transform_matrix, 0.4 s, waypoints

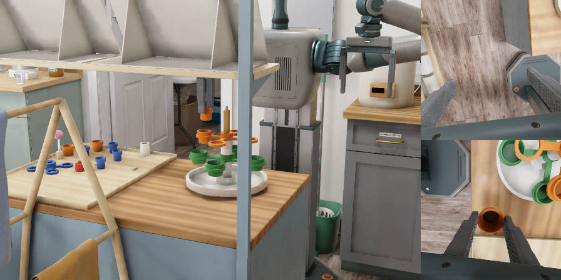R 466 -120 213, 0 0 -100, 100 -8 0, 45. L 427 401 303, 0 0 -100, 0 -100 0, 128. Base. Camera 2226 708 618, -88 -41 -26, -42 91 0
right matrix: 0.081 0.997 -0.004 0.466 0.997 -0.081 -0.004 -0.120 -0.004 -0.004 -1.000 0.213; gripper: 0.045
left matrix: 1.000 0.001 -0.002 0.427 0.001 -1.000 0.000 0.401 -0.002 0.000 -1.000 0.303; gripper: 0.128
base: 0.000 0.000 0.000

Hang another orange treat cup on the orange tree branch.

right matrix: -0.243 0.970 -0.004 0.527 0.970 0.243 0.003 0.026 0.004 -0.003 -1.000 0.235; gripper: 0.035
left matrix: 1.000 0.001 -0.003 0.427 0.001 -1.000 0.000 0.401 -0.003 0.000 -1.000 0.303
